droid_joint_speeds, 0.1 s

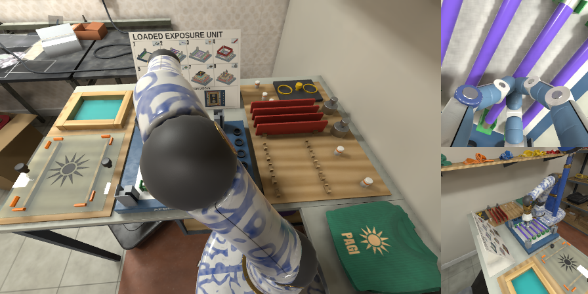R joints 100 -29 116 97 29 72 9, 429 243 88, -2 3 -100, 100 -1 -2, 0, tips 0 -6 147, 4 4 147, -7 3 146. Torso joints 364. Base. Head -5 53. Camera 14 145 579, 60 -5 -80, -9 -100 0

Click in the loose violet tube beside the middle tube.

[0.04, -0.08, 0.04, 0.08, 0.10, -0.15, -0.07, 0.85, 0.000, 0.011, -0.005, -0.010, -0.005, -0.011, 0.011, -0.005, -0.010, 0.000, 0.000, 0.000, 0.00, 0.00, 0.00]
